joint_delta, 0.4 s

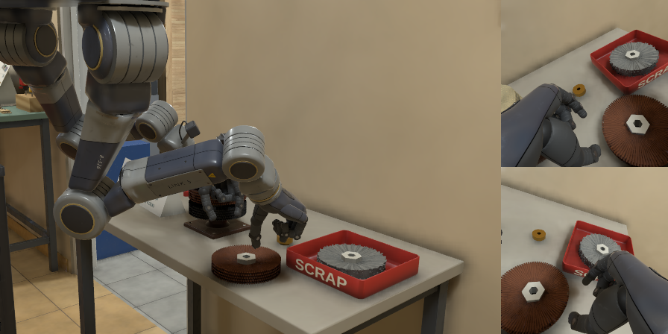R joints 90 -22 -43 126 23 -92 -33, 349 -246 97, 5 34 -94, 99 -14 0, 28, tips 15 17 124, 15 77 125, 6 43 75, -10 40 66, -21 39 59. L joints 29 38 -97 111 8 -73 80, 376 -71 97, -5 -34 -94, -99 15 0, 28, tips 15 -17 124, 15 -77 125, 6 -44 74, -10 -41 66, -21 -39 59. Torso joints 604. Base. Camera -326 -976 473, 63 74 -23, 76 -64 2

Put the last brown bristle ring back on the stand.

R484465550447504565430501t500500500i500500500m500500500l500500500 L537475443456460564511501t500500500i500501500m500500500l500500500 B500500500
